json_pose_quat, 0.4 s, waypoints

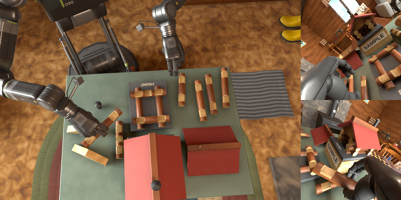R 587 -137 912, 15 27 -95, 91 33 24, 24, tips 15 26 124, 24 64 125, 6 65 125, -10 42 56, -22 42 51. L 495 219 932, 34 0 -94, -91 26 -33, 43, tips 15 -18 125, 23 -75 125, 6 -75 126, -10 -40 66, -21 -39 59. Base. Camera 890 -84 1850, -32 17 -93, 46 89 0
{"right": {"position": [0.587, -0.137, 0.912], "rotation": [0.013, -0.559, -0.814, -0.155], "gripper": 0.024, "thumb": [0.015, 0.026, 0.124], "index": [0.024, 0.064, 0.125], "middle": [0.006, 0.065, 0.125], "ring": [-0.010, 0.042, 0.056], "little": [-0.022, 0.042, 0.051]}, "left": {"position": [0.495, 0.219, 0.932], "rotation": [0.137, -0.598, 0.782, -0.106], "gripper": 0.043, "thumb": [0.015, -0.018, 0.125], "index": [0.023, -0.075, 0.125], "middle": [0.006, -0.075, 0.126], "ring": [-0.010, -0.040, 0.066], "little": [-0.021, -0.039, 0.059]}, "base": [0.000, 0.000, 0.000]}

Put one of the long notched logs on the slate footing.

{"right": {"position": [0.556, -0.046, 0.902], "rotation": [0.051, -0.356, -0.921, -0.148], "gripper": 0.009, "thumb": [0.017, 0.044, 0.119], "index": [0.023, 0.056, 0.123], "middle": [0.006, 0.057, 0.121], "little": [-0.021, 0.041, 0.051]}, "left": {"position": [0.495, 0.219, 0.931], "middle": [0.006, -0.075, 0.125], "ring": [-0.010, -0.040, 0.065], "little": [-0.021, -0.040, 0.059]}, "base": [0.000, 0.000, 0.001]}
